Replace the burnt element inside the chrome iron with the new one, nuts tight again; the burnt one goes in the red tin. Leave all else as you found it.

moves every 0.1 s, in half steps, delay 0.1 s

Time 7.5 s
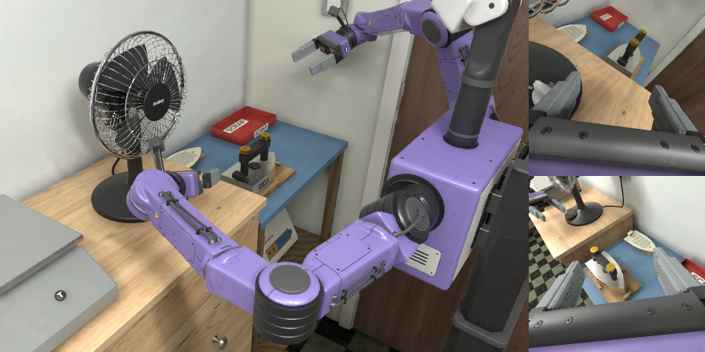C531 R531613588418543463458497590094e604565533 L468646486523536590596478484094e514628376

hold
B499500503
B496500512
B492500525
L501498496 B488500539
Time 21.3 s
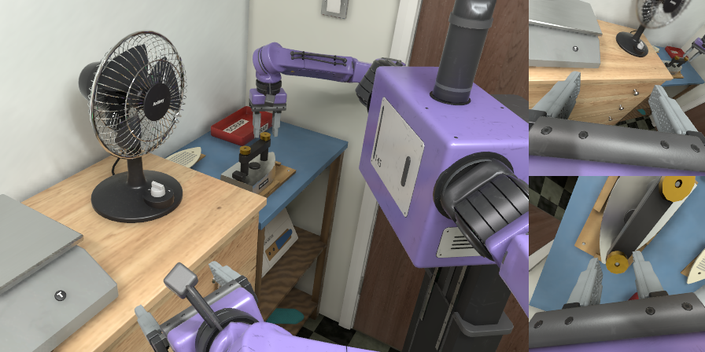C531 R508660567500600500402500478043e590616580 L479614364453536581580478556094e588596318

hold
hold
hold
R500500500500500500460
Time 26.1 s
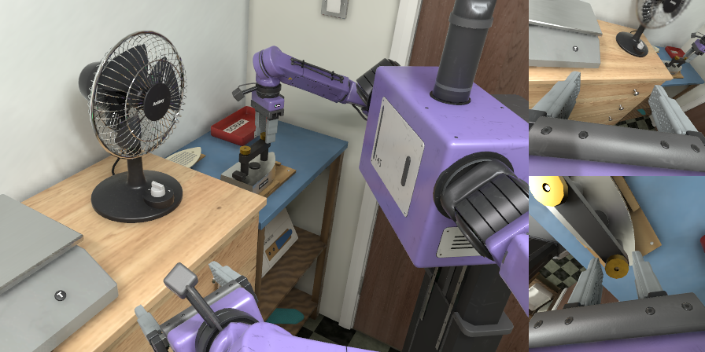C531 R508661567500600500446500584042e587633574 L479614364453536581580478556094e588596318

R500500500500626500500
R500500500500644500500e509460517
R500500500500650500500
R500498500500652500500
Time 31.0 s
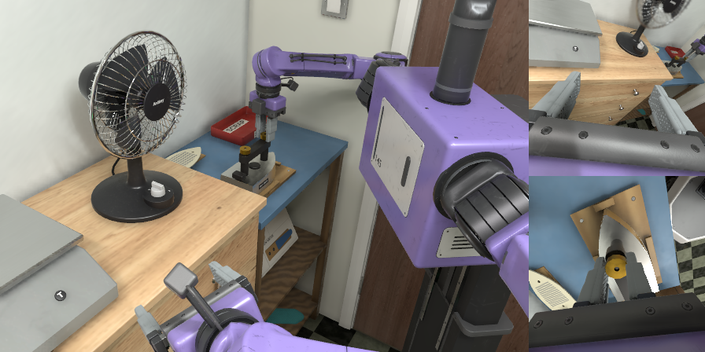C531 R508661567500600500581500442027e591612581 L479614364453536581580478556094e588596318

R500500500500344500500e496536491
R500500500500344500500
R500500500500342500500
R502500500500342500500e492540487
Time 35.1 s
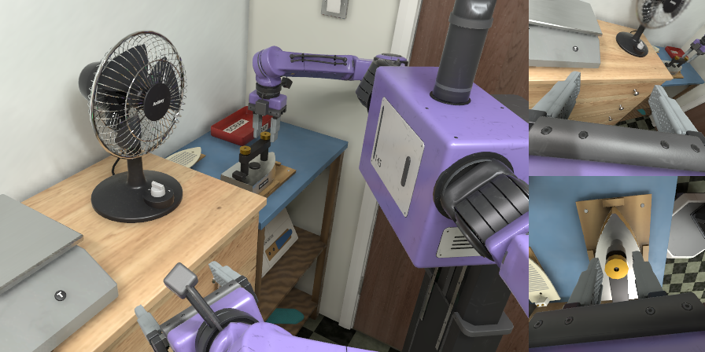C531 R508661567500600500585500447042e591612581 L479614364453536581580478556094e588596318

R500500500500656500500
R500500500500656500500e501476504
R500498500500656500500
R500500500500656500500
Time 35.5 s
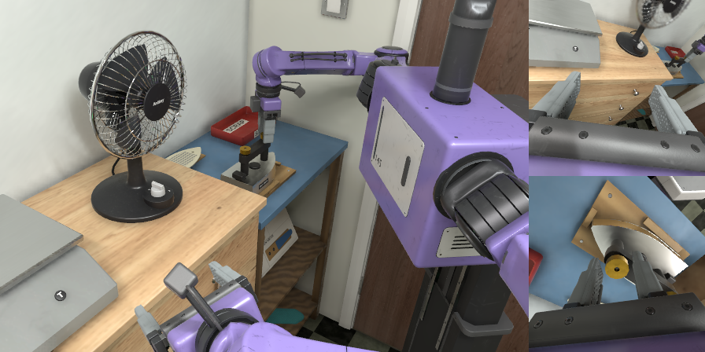C531 R508661567500600500518500402042e591608582 L479614364453536581580478556094e588596318

R500500500500658500500
R500500500500658500500
R500500500500656500500
R500500500500656500500e500480502
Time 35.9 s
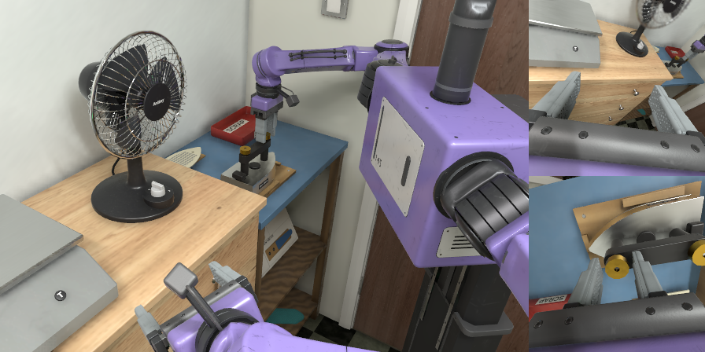C531 R508661567500600500439501421042e590604582 L479614364453536581580478556094e588596318

R500500500500636500500
R500500500500600500500
R500500500500560500500
hold
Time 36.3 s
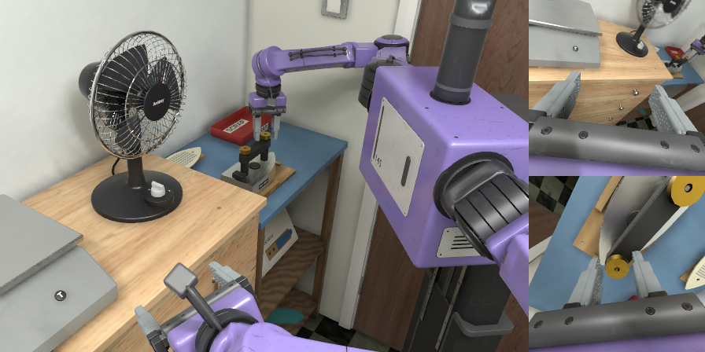C531 R508661567501600500403501477042e590601583 L479614364453536581580478556094e588596318

R500498500500512502500
hold
R500500500500502500460
R500500500500500500460
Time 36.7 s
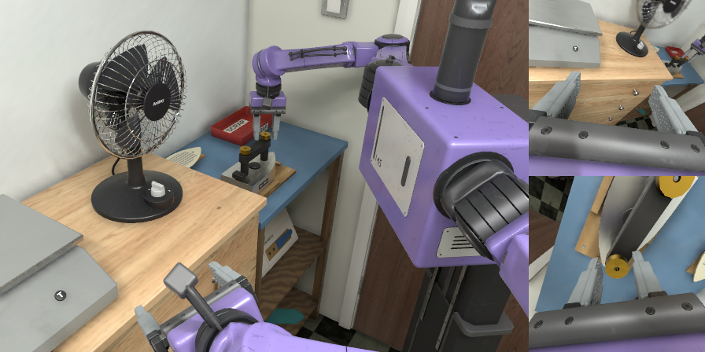C531 R508661567500600500401500485042e590600583 L479614364453536581580478556094e588596318

R500500500500500500467
hold
R500500500500474500500
R500500500500430500500
R500500500500388500500
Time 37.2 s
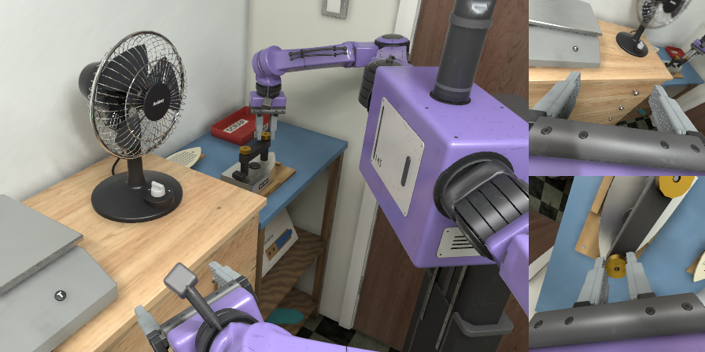C531 R508661567500600500401500484027e590600583 L479614364453536581580478556094e588596318

R500500500500362500500
R500500500500350500500e502526498
R500500500500346500500
R500500500500344500500
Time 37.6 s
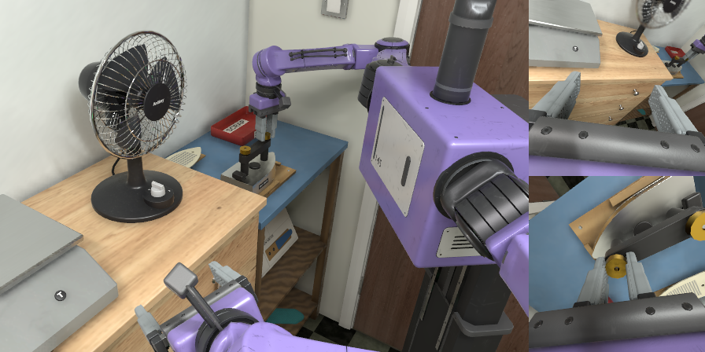C531 R508661567500600500431500428027e591603582 L479614364453536581580478556094e588596318

R500500500500344500500
R500500500500342500500e499530496
R500500500500342500500
R500500500500342500500
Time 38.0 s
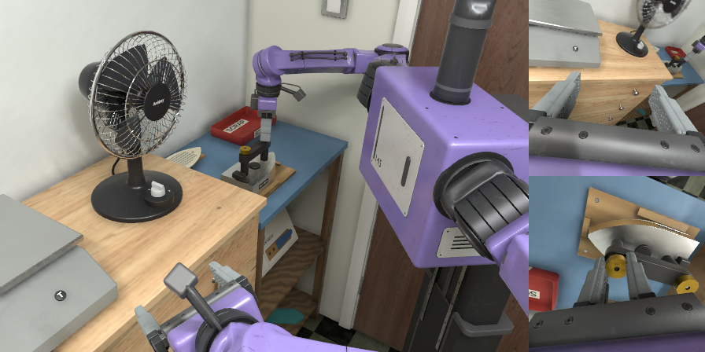C531 R508661567500600500507500400027e591607582 L479614364453536581580478556094e588596318

R500500500500344500500e497534494
R500500500500344500500
R500500500500344500500
R500500500500344500500
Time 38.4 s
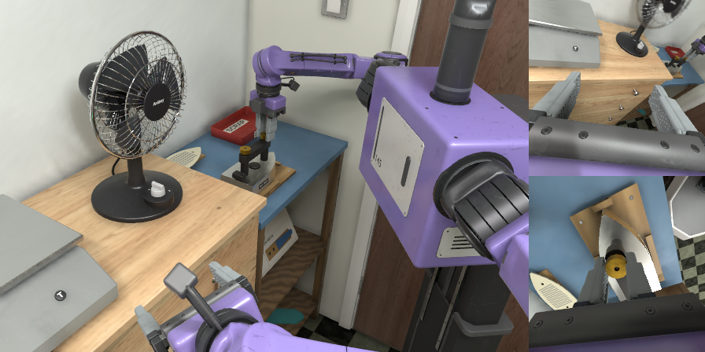C531 R508661567500600500579500438027e591612581 L479614364454536581580478556094e588596318

R500500500500344500500e497534493
R500500500500344500500
R500500500500342500500
R500500500500342500500e496540489
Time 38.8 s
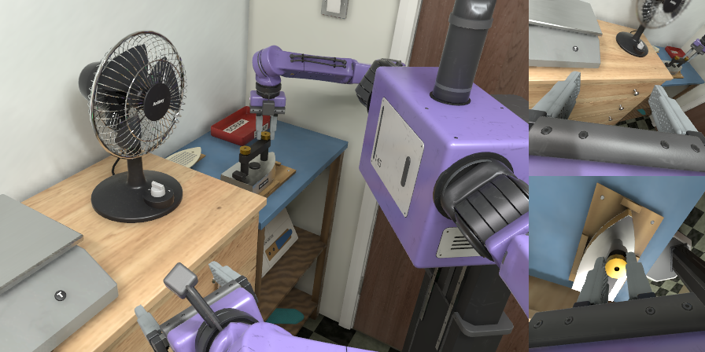C531 R508661567500600500599500516027e590617580 L479614364453536581580478556094e588596318

R502500500500342500500
R502500500500344500500
R502500500500344500500e493544485
R502500500500344500500
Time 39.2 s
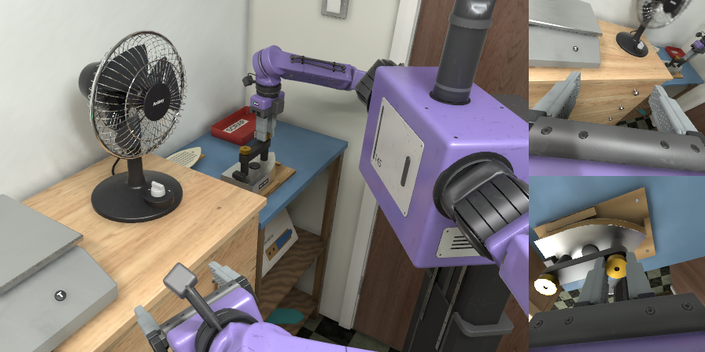C531 R508661567500600500554500584027e590622578 L478614364453536581580478556094e588596318

R500500500500344500500
R500500500500344500500e488548480
R500500500500344500500
R500500500500364500500
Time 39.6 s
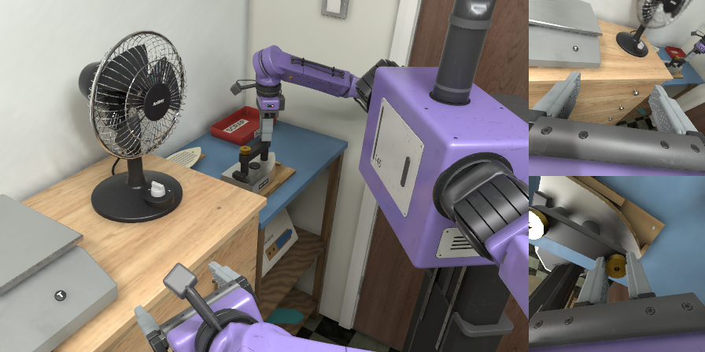C531 R508661567500600500474500597027e588629576 L478614364453536581580478556094e588596318

R500500500500400500500
R500500500500438500500
hold
hold
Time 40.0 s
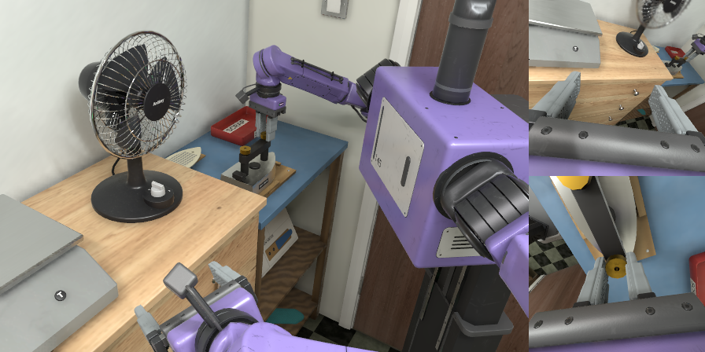C531 R508661567500600500423500564027e587634574 L479614364453536581580478556094e588596318

hold
hold
hold
R500500500500500500515
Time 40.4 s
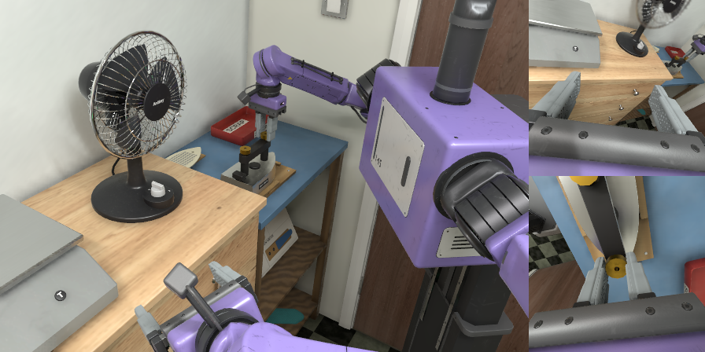C531 R508661567500600500420500559027e587635573 L479614364454536581580478556094e588596318

hold
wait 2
R500500500500508500500
R500500500500546500500e503490506
R502500500500592500500
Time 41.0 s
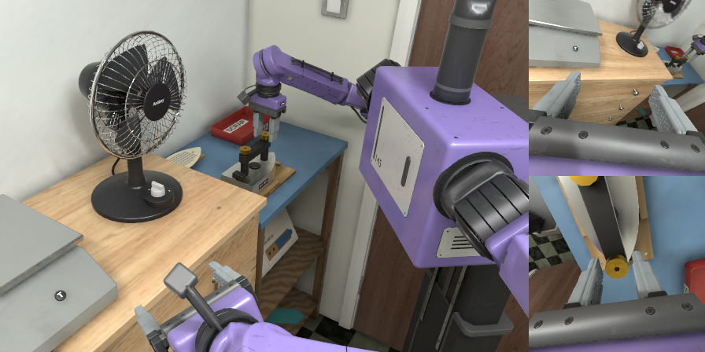C531 R508661567500600500420500560042e587635573 L479614364453536581580478556094e588596318

R500500500500628500500e512462518
R500500500500646500500
R500500500500652500500e510456519
R500500500500656500500
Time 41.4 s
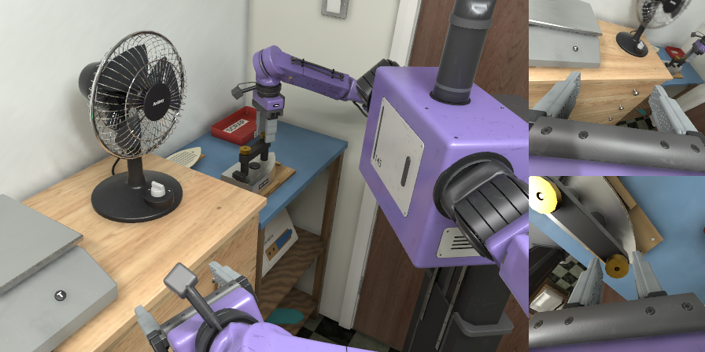C531 R508661567500600500464500593042e588630576 L479614364453536581580478556094e588596318

R500500500500656500500
R500500500500656500500e507462513
R500500500500656500500
R500500500500656500500
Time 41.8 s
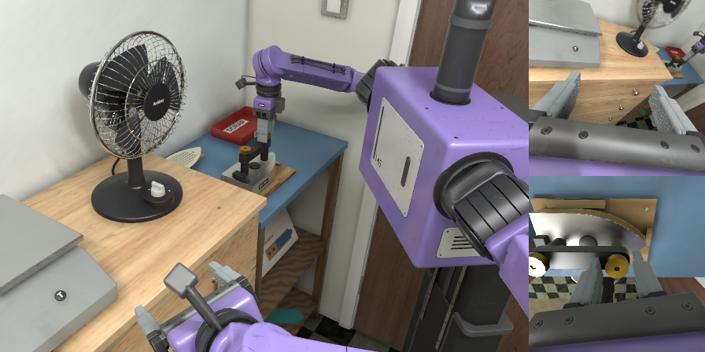C531 R508661567500600500544500590042e590623578 L479614364453536581580478556094e588596318

R500500500500656500500
R500500500500656500500e504464509
R500498500500656500500
R500498500500656500500
